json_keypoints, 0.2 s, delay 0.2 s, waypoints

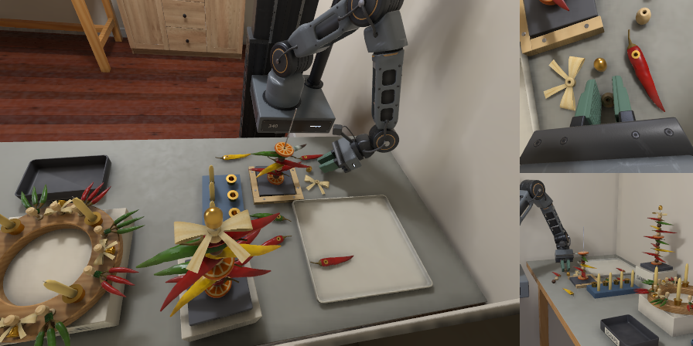R 400 80 829, -6 -70 -71, -100 9 0, 19. Base. Camera 854 -263 1392, -59 18 -78, 13 98 13
{"arm": {"points": [406.9, 164.1, 914.7, 419.4, 78.4, 829.4, 380.6, 81.7, 829.2]}, "base": [0.0, 0.0, 0.000]}

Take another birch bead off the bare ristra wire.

{"arm": {"points": [406.6, 164.0, 910.8, 425.9, 78.0, 825.3, 374.1, 82.3, 825.1]}}
